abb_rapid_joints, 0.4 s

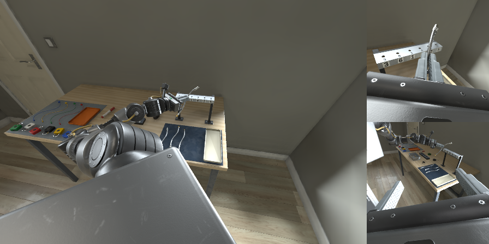R joints 71 38 -56 97 -52 46 -137, 493 -63 1201, -32 93 -16, 88 36 30, 110. L joints -45 44 53 122 -18 -17 -118, 403 645 1087, 96 24 -16, 23 -97 -5, 5. Torso joints 788. Camera 89 74 1491, 35 66 -66, 89 -47 0
T_ROB_R: MoveAbsJ [70.9,37.7,-55.8,97.2,-51.6,46.0,-136.6], vmax, fine, tool0;
T_ROB_R: g_MoveTo 110.0;
T_ROB_L: MoveAbsJ [-44.9,44.1,53.3,122.0,-18.2,-16.6,-117.7], vmax, fine, tool0;
T_ROB_L: g_MoveTo 5.4;
Set_torso [787.6];

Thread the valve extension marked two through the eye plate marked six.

T_ROB_L: MoveAbsJ [-32.1,47.5,49.9,110.1,-10.4,-8.3,-121.1], vmax, fine, tool0;
T_ROB_L: g_MoveTo 0.4;
